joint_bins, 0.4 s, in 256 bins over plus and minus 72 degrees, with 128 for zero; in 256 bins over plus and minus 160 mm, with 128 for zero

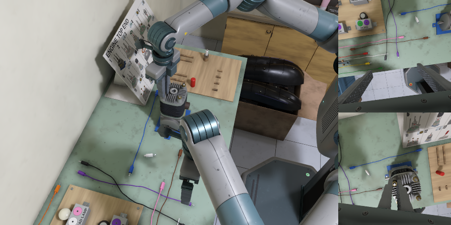R joints 114 -1 -112 61 -59 83 75, 688 58 1042, 0 0 -100, -34 -94 0, 12. L joints 116 63 -92 111 -71 105 -129, 505 376 1100, 0 0 -100, 1 -100 0, 128. Torso joints 650. Base. Camera 466 737 1924, 16 -55 -82, -96 -29 0

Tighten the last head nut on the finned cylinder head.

129 127 125 128 131 127 152 0 128 128 128 128 128 128 128 254 128 128 128 128
